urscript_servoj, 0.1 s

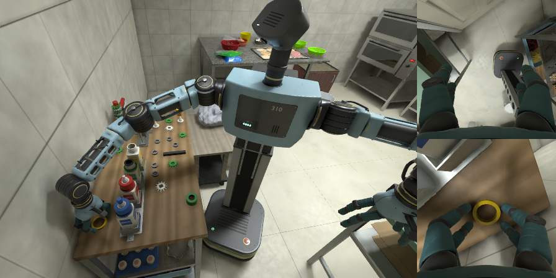R joints 69 53 -87 45 91 -71 -3, 532 -502 888, 0 0 -100, 100 -8 0, 50, tips 19 -33 131, 19 33 131, -19 33 131, -19 -33 131. L joints 105 86 -88 125 -79 104 -50, 362 340 1140, 0 0 -100, 0 -100 0, 112, tips 19 66 131, 19 -66 131, -19 -66 131, -19 66 131. Torso joints 782. Base. Camera 724 -18 1628, -72 -22 -66, -33 94 5
servoj([1.2054, 0.9179, -1.5104, 0.7925, 1.5796, -1.2462, -0.0569]) # right
rq_move(141) # right
set_thumb([0.019, -0.033, 0.131]) # right
set_index([0.019, 0.033, 0.131]) # right
set_middle([-0.019, 0.033, 0.131]) # right
set_ring([-0.019, -0.033, 0.131]) # right
servoj([1.8371, 1.5013, -1.5320, 2.1740, -1.3803, 1.8092, -0.8755]) # left
rq_move(0) # left
set_thumb([0.019, 0.066, 0.131]) # left
set_index([0.019, -0.066, 0.131]) # left
set_middle([-0.019, -0.066, 0.131]) # left
set_ring([-0.019, 0.066, 0.131]) # left
set_torso([0.782])
set_base([0.000, 0.000, 0.0000])

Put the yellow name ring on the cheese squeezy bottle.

servoj([1.1769, 0.8809, -1.5046, 0.7301, 1.5862, -1.2217, -0.0854]) # right
rq_move(140) # right
set_thumb([0.019, -0.034, 0.131]) # right
set_middle([-0.019, 0.034, 0.132]) # right
set_base([0.000, 0.000, 0.0005])
